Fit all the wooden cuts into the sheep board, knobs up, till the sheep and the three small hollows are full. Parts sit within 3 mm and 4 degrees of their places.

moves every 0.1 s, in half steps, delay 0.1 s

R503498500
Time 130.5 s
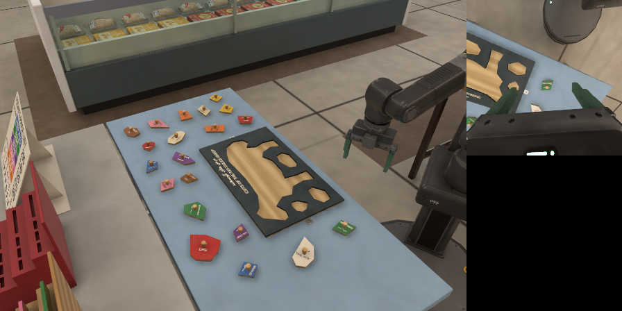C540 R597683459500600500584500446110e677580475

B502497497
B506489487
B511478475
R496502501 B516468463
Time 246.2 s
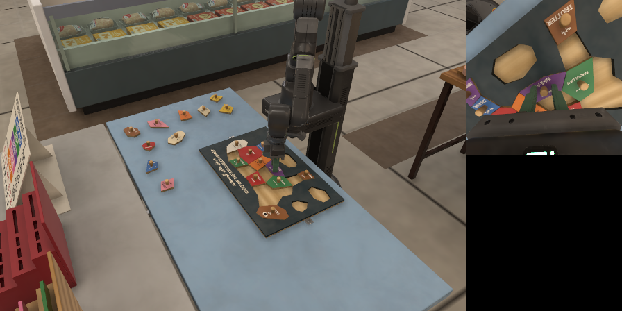C540 R537730509501600500501500400028e560595557

R463450496
R431458488
R408474485500502500500
R399488483
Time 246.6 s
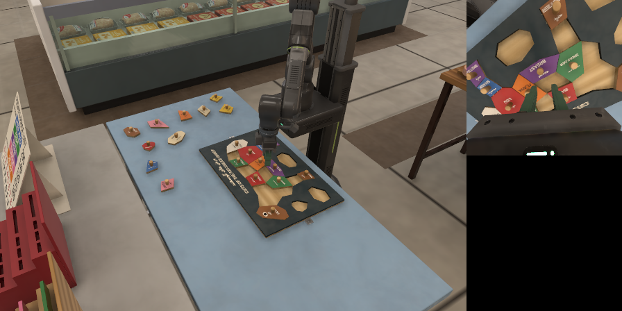C540 R524721506501600499501499400028e555594560

R396496483501502501500
R396498483
R397500484500502500500
R397500484499504501500
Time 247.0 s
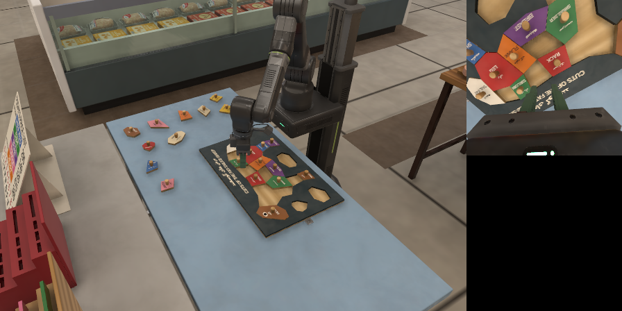C540 R501721502501600500500500400028e542600556

R396498483
R396498483
R397498484500502500500
R397498484
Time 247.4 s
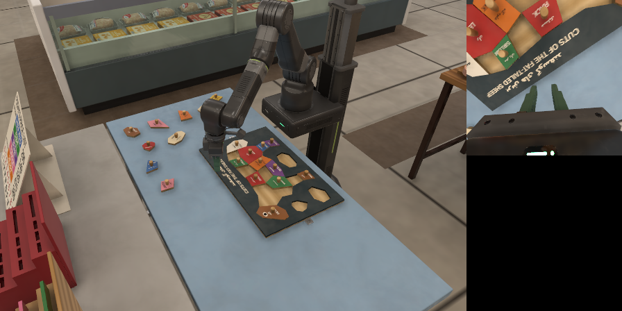C540 R478721498501600500498500400028e530608552

R397498481499502501500
R397500481499504501500
R397500484
R400500484
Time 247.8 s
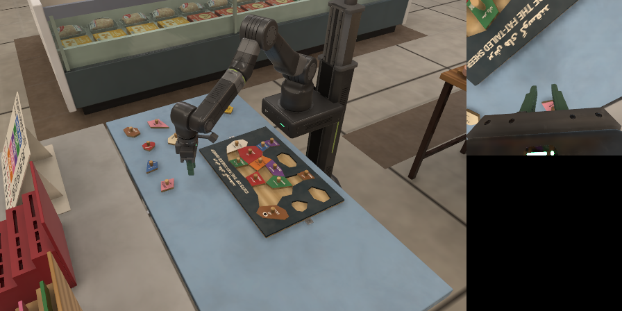C540 R455721493501600500496500400028e517620548

R411506485501502501500
R427514489
R452520493
R475520496
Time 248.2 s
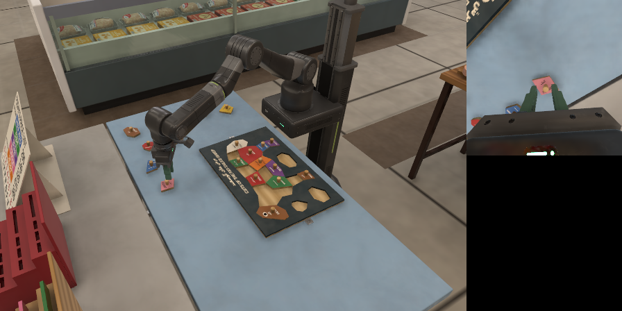C540 R439724490501600501495501400028e507635545

R492512500499500501500
R497504503
hold
hold
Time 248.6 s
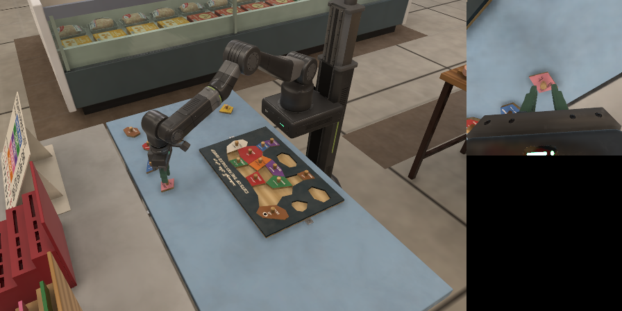C540 R438726490500600500495500400028e506637545

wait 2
R501514501
R501532504
R501534504
R500522503
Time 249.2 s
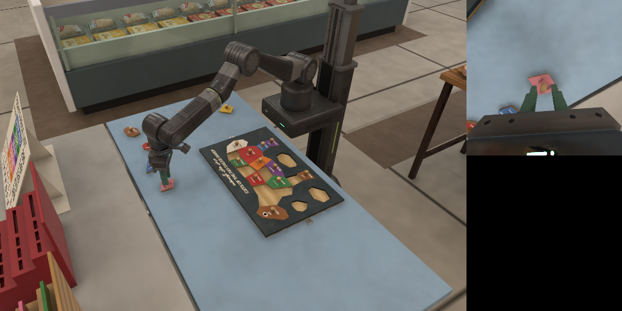C540 R438731490500600500495500400028e506639544

R501508501
hold
hold
R500498503500500500472
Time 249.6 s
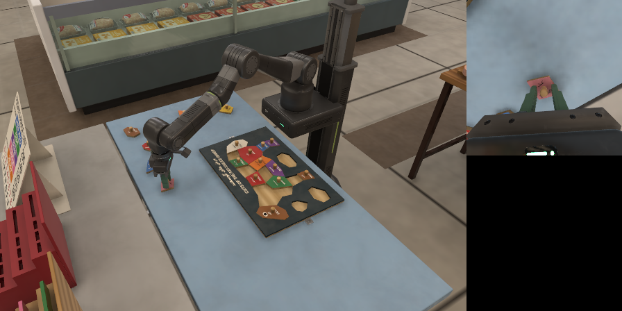C540 R438733490500600500495500400028e506639544

hold
hold
hold
hold
hold
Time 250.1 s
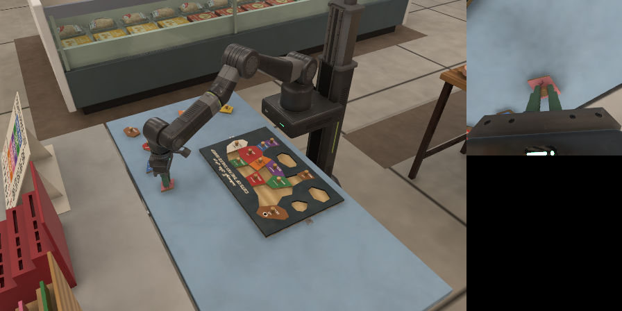C540 R438733491500600500495500400013e505639544

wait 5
R500498503
hold
hold
hold
R503476503
R505454506499494501500
R518444513499474501500
R532450522500454500500
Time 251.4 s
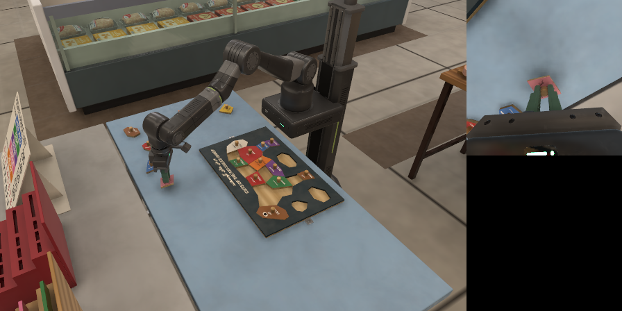C540 R439725492499600500503500400013e508633546

R539460527501442499500
R542472527501438499500
R542482527500438500500
R543486528500438500500
